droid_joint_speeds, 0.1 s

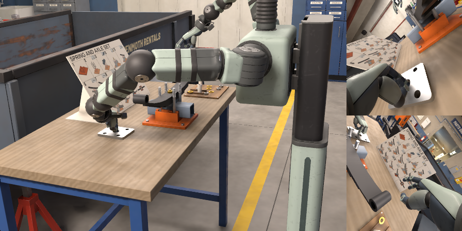R joints 167 14 -40 118 -30 -18 -41, 438 -377 1018, 1 0 -100, 97 26 0, 35, tips 16 52 96, 37 97 97, 4 100 104, -8 35 50. L joints 98 28 39 70 -11 -37 -81, 574 98 813, -5 -27 -96, -33 91 -24, 0, tips 18 -37 68, 14 -40 105, 5 -37 62, -8 -34 56. Torso joints 679. Base. Camera -142 1374 1388, 34 -88 -34, -94 -35 -3

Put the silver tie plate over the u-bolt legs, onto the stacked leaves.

[0.00, 0.00, 0.00, 0.00, 0.00, 0.00, 0.00, 0.58, 0.000, 0.000, 0.000, 0.000, 0.000, 0.000, 0.000, 0.000, 0.000, 0.000, 0.000, 0.000, 0.09, 0.13, -0.09, 0.22, -0.02, 0.07, -0.07, 1.00, 0.000, 0.000, 0.000, 0.000, 0.000, 0.000, 0.000, 0.000, 0.000, 0.000, 0.000, 0.000, 0.000, 0.000, 0.000, 0.00]
